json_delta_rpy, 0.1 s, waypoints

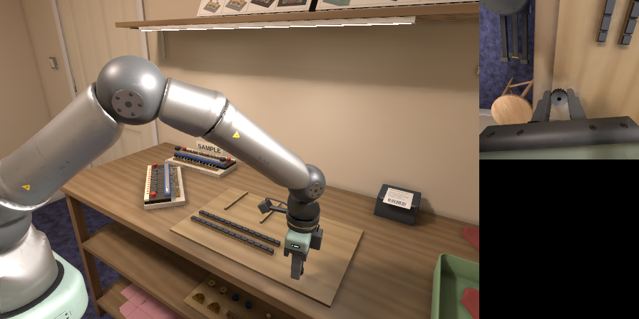R 430 -449 856, 0 0 -100, 98 20 0, 26. Base. Camera -74 -625 1343, 77 52 -38, 56 -83 0

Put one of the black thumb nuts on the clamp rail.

{"arm": {"position": {"x": 15.6, "y": 90.5, "z": 40.3}, "rotation": {"roll": 0.1, "pitch": 0.1, "yaw": 10.7}, "grip": 0.01}, "base": {"forward": 0.1, "left": -0.1, "turn_left": 0.0}}
